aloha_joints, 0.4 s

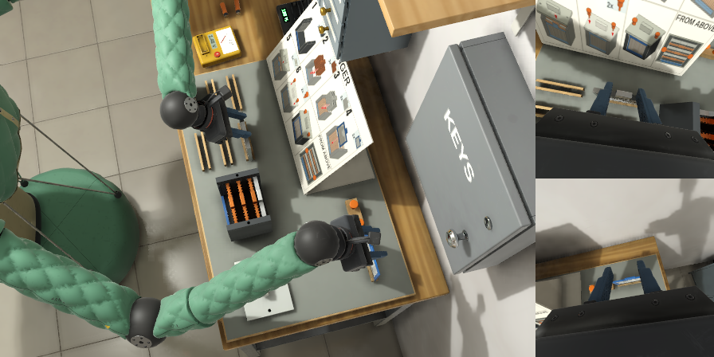R joints 51 27 -15 85 -147 85 5, 1028 -385 207, 69 9 -72, 13 -99 0, 43. L joints 91 27 -98 116 -135 89 100, 758 -25 124, 66 8 -75, 13 -99 0, 42. Torso joints 662. Camera 796 -669 1499, 1 34 -94, 99 -11 -3
[1.585, 0.468, -1.715, 2.033, -2.352, 1.555, 1.752, 0.38, 0.893, 0.470, -0.259, 1.488, -2.567, 1.476, 0.092, 0.39, 0.662]

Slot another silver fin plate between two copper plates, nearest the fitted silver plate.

[1.586, 0.469, -1.714, 2.034, -2.350, 1.556, 1.752, 0.18, 0.893, 0.470, -0.259, 1.488, -2.567, 1.475, 0.092, 0.39, 0.662]
